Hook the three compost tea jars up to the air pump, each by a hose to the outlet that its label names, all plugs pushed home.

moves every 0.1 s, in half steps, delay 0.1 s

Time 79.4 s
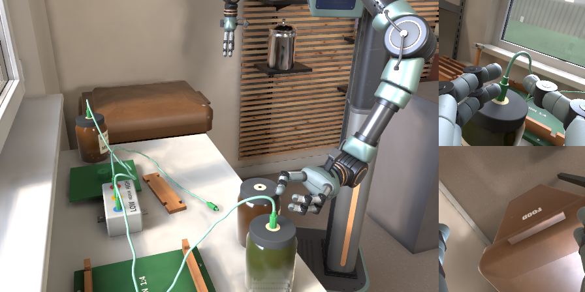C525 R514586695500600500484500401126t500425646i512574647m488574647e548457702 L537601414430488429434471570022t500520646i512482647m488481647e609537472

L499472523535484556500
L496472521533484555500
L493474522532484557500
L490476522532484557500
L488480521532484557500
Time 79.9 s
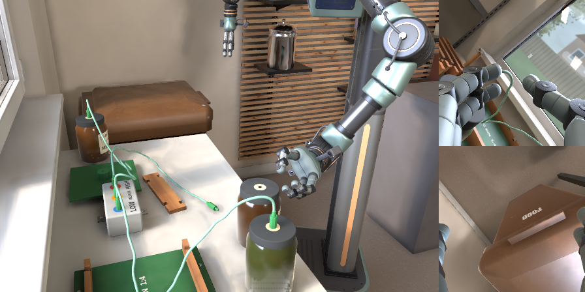C525 R514586695500600500484500401126t500425646i512574647m488574647e548457702 L536594419451481415455422543021t500520646i512481647m488481647e609538473

L486482522532484557500
L482486524532482557500
L482490524533482555500
L481492526533482555500
L477494528533480555500
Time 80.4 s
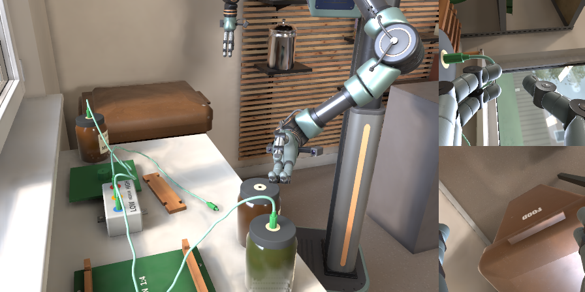C525 R514586695500600500484500401126t500425646i512574647m488574647e548457702 L532590425474489404499401512021t500520646i512481647m488481647e605541474

L477500528532480553500
L473502530534478554500
L472504532534476554500
L471506533532476553500
L471508533534474551500
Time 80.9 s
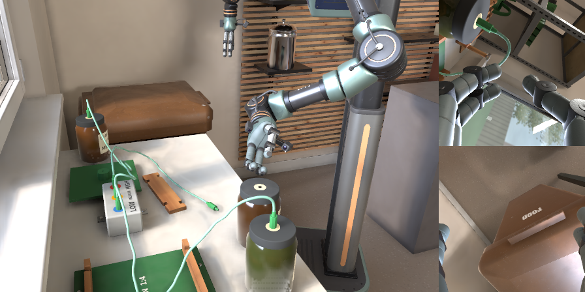C525 R514586695500600500484500401126t500425646i512574647m488574647e548456702 L526591432493509401543410489021t500520646i512481647m488481647e597546474

L470512535535472549500
L467514538537472549500
L466518540538470547500
L465520542537468546500
L465524542538466544500
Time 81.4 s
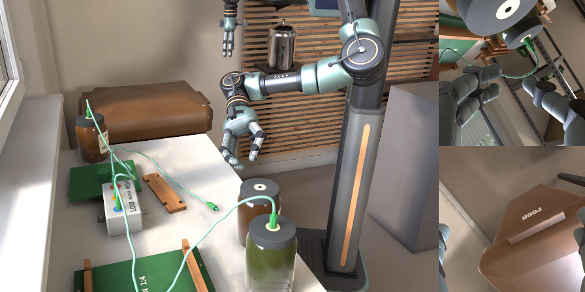C525 R514586695500600500484500401126t500425646i512574647m488574647e548456702 L516597444508544411585450482021t500520646i512481647m488481647e586548474

L467530543540466541500
L467536543542464538500
L469544544543460536500
L472550542543458533500
L475556541542458530500
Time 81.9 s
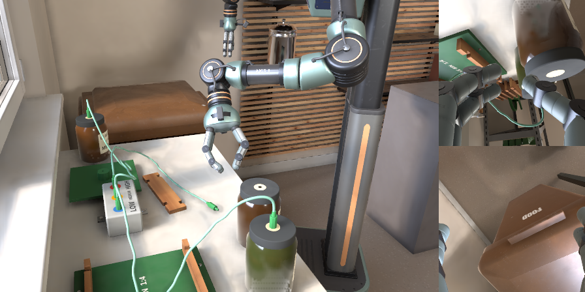C525 R514586695500600500484500401126t500425646i512574647m488574647e549456702 L507608456512577437599487503021t500520646i512481647m488481647e576548473

L477560538543456529500
L483558537543456526500
L483558537543452526500
L486558536542452523500
L489552531537456520500
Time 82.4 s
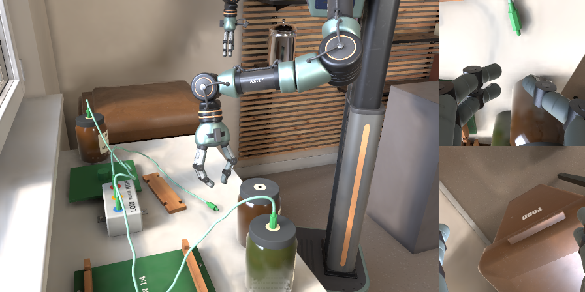C525 R514586695500600500484500401126t500425646i512574647m488574647e549456702 L501623466510596472592502539021t500520646i512481647m488481647e572547473

L492544526531462518500
L496532521523470513500
L497520515516478508500
L497508508508488506500
hold
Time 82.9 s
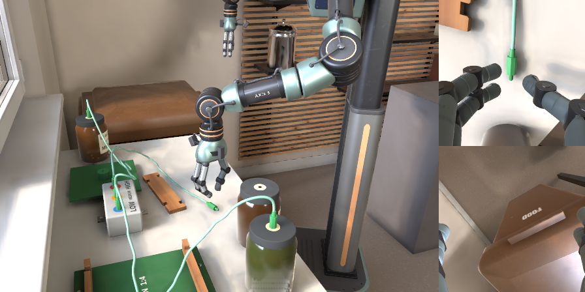C525 R514586694500600500484500401126t500425646i512574647m488574647e549456702 L498634473501600499575500566021t500520646i512481647m488481647e572547473

L503498499
hold
L502500501
L501516503500502500500
L500532507500504500500
L498538506
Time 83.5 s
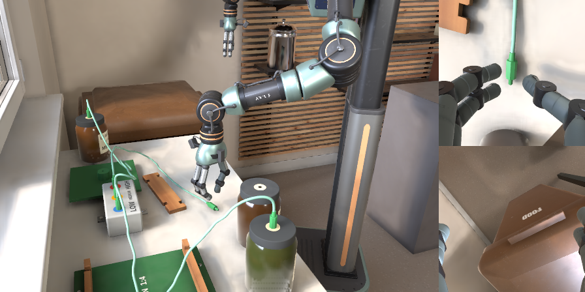C525 R514586695500600500484500401126t500425646i512574647m488574647e549456702 L498637473500600500574500567021t500520646i512481647m488481647e572549474

L499536502
L502538501
L503536502
L503520499
L503512499
